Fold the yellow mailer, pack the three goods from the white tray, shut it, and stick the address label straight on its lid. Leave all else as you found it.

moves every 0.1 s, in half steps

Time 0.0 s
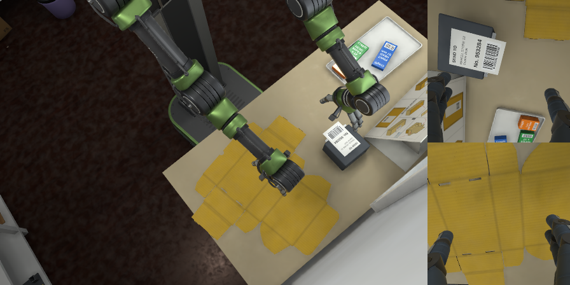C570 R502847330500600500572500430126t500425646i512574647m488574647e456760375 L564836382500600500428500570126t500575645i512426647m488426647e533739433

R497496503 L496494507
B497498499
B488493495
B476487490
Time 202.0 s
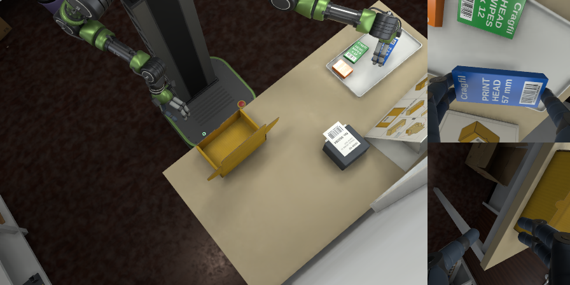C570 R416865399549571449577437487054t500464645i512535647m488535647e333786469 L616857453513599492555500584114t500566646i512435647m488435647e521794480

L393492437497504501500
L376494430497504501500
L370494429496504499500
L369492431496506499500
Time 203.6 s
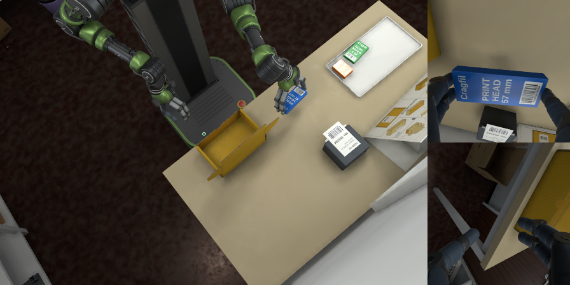C570 R416865399549571449577437486054t500464645i512535647m488535647e333786469 L526851406513595473570511570114t500566646i512435647m488435647e478809489

L369486430486510500500
L371484427484510502500
L373484424484510502500
L374486422484508502500
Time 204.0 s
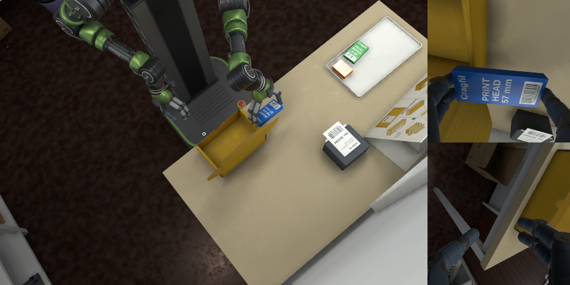C570 R416865399549571449577437486054t500464645i512535647m488535647e333786469 L502848393511592464575516564114t500566646i512435647m488435647e474808485

L374488422483506501500
L377496424484504502500
L383502430483502503500
L400508441485500505500
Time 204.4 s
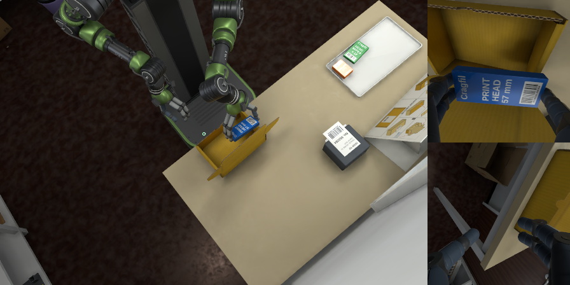C570 R415865398549571449577437486054t500464645i512535647m488535647e333786469 L477847377510588454577523560114t500566646i512435647m488435647e470806477

L421510456489500505500
L454508475493500503500
L482502491
hold
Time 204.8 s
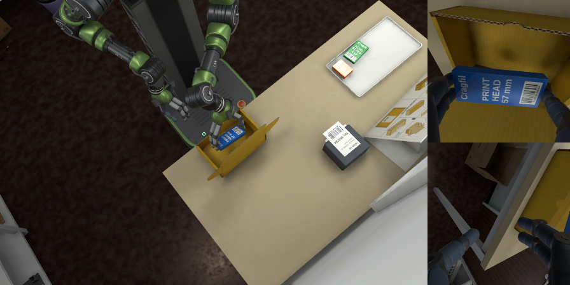C570 R415865398549571449577437486054t500464645i512535647m488535647e333786469 L466849370509586449576527559114t500566646i512435647m488435647e467804472

hold
hold
hold
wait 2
L503498502
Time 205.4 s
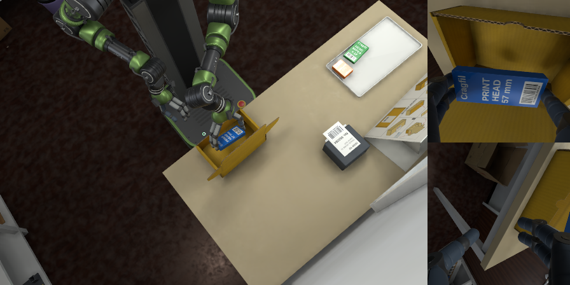C570 R415865398549571449577437486054t500464645i512535647m488535647e333786469 L466849370508586449576528559114t500566646i512435647m488435647e467804472

hold
hold
hold
L501522503514500500500
